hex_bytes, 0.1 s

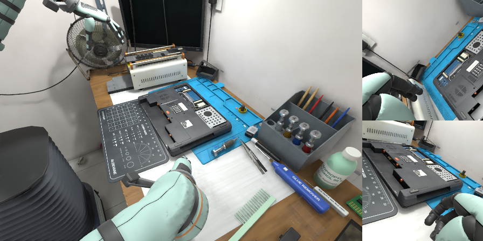R -37 414 236, -37 90 24, 53 -1 85, 26, tips 13 12 91, 13 66 92, 5 36 62. L -237 204 571, -1 100 0, -87 0 -49, 81, tips 13 10 103, 18 -89 104, 3 -90 105. Camera 477, -2 68 73, 100 2 0

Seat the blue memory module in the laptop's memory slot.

7EB7918938207E67D1ACB8008008008008008008008008007FF800800800800800000800800800800800800800800800
